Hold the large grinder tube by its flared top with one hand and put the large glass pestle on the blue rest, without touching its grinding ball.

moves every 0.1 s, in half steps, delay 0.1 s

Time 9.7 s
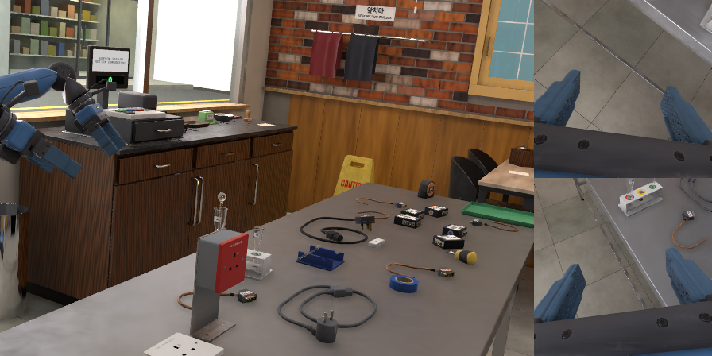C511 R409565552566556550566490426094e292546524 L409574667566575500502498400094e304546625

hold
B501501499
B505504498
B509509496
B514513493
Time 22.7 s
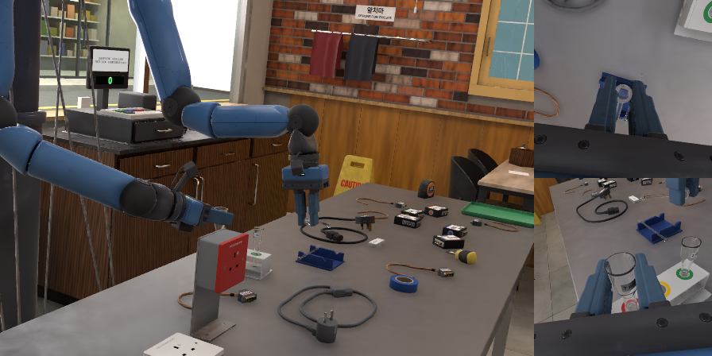C511 R485595603575526561563500423029e369547564 L535598603520598500412518543018e453538640

L535550503523502488500
L527542503516502490500
L518532502511500494500
L510518503
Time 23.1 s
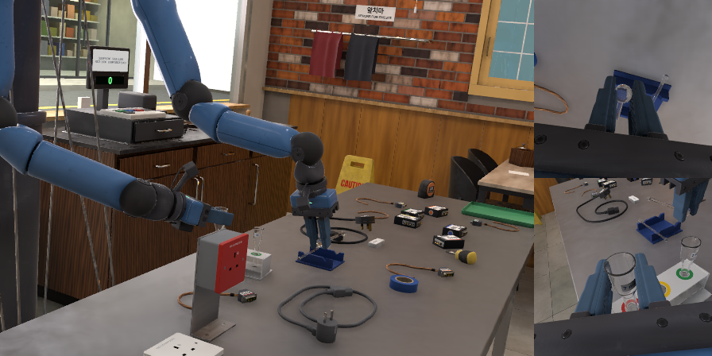C511 R485595603575526561563500423029e369547564 L542609604527595515414517548018e459533635

L503504501502500499500
hold
hold
L501512502
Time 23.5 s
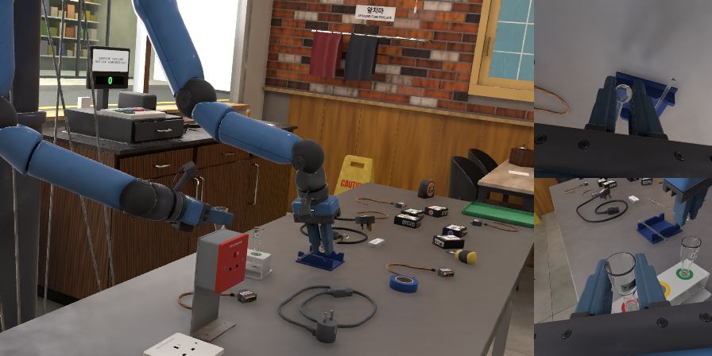C511 R485595603575526561563500423029e369547564 L542610604528595517414517548018e460533634

L502526506500498500500
L502528506
L501526502
L498522501
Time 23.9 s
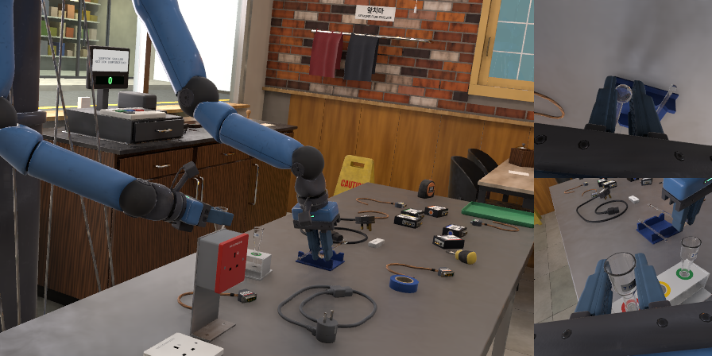C511 R485595603575526561563500423029e369547564 L543615605528595517414517547018e462531633

L500516500
L500512500
L500508500
hold
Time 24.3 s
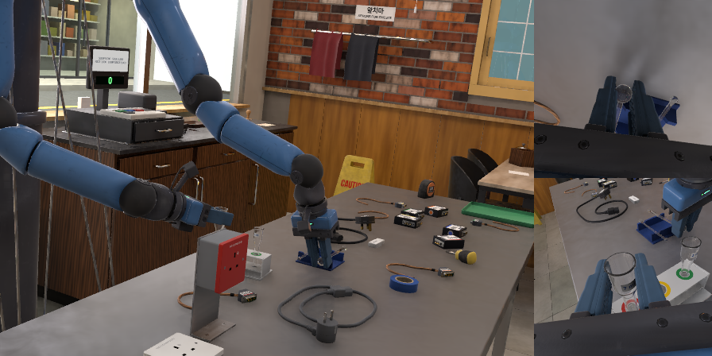C511 R485595603575526561563500423029e369547564 L543619605528595517414517547018e464530632

hold
hold
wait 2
L500502500
hold
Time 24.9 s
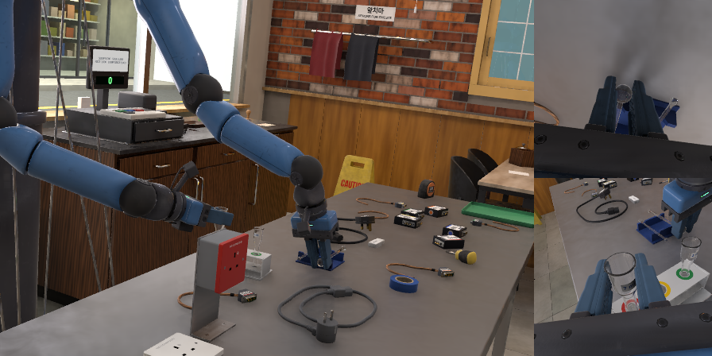C511 R485595603575526561563500423029e369547564 L543619605528594517414517547018e464530632

hold
R501502502500500500527 L501502502498500501512
hold
L501502502500500500500
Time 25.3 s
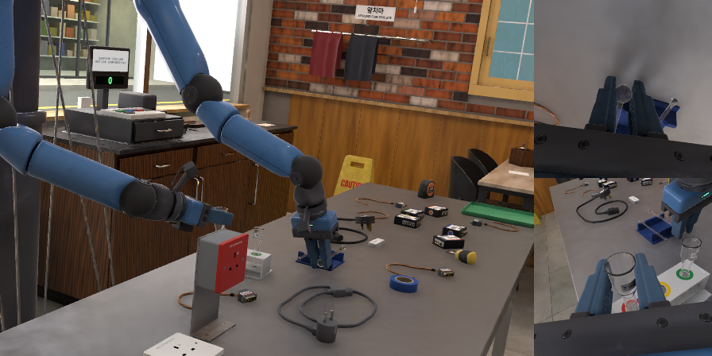C511 R485595603575526561563500423029e369547564 L543619605528595516414517547018e464530632

hold
hold
hold
hold
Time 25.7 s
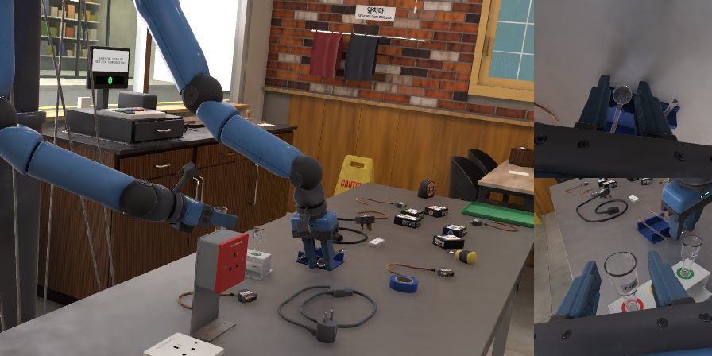C511 R485595603575526561563500423056e369547564 L543619605528595517414517547030e464530632

hold
R499498498 L499496498
R494496494 L497490497
R486494490 L492482496
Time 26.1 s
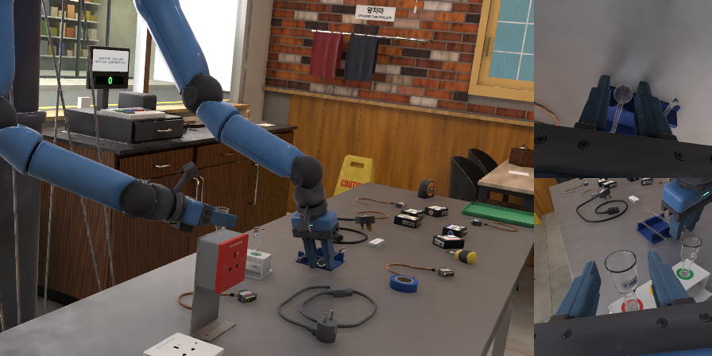C511 R485595602575526561563500423056e368547564 L543618605528595517414517547030e463531633

R479492482 L490470495
R472490476 L489460493500500500529
R465488472 L484452491
R460486470 L483444489
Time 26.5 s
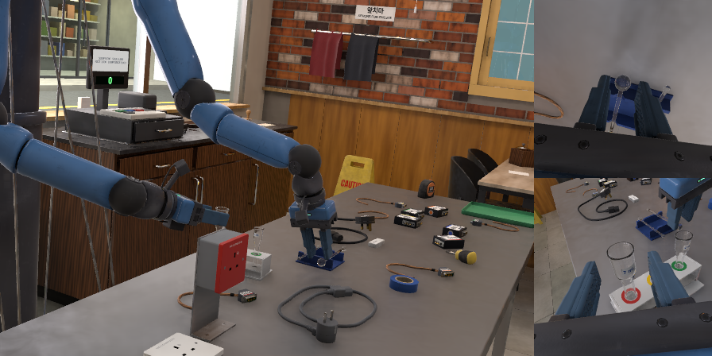C511 R479593597575526561563500423056e361546564 L540610604528595516414517547040e458534635

R459484468 L482442490
R462484469 L484446491
R467488473 L487454492
R476492479 L490464495
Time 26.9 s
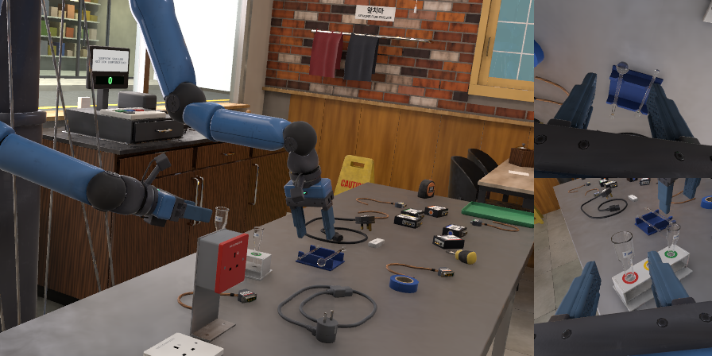C511 R470590591575526561563500423056e353545566 L536598601528595516414518547059e454536636

R487496488 L495480498
hold
hold
hold
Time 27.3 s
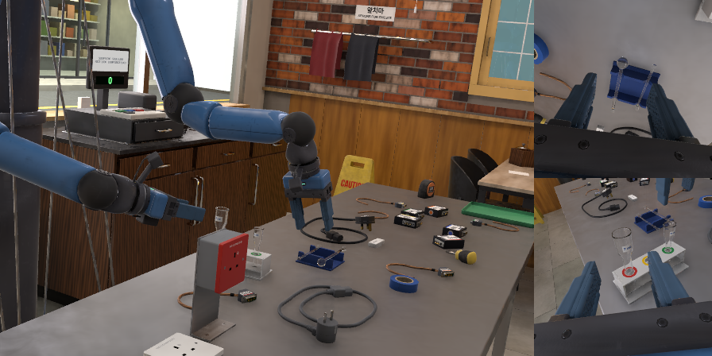C511 R469589589575526561563500423056e351545567 L536595601528595517414517547059e453537636

hold
hold
hold
hold
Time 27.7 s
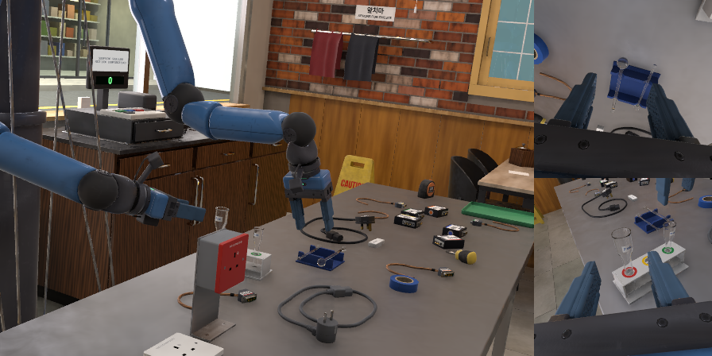C511 R469589589575526561563500423056e351545567 L536595601528595517414517547059e453537636

hold
hold
hold
hold
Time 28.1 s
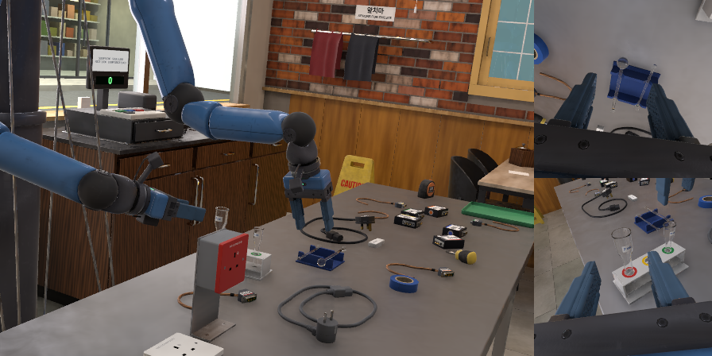C511 R469589589575526561563500423056e351545567 L536595601528595517414517547059e453537636

done
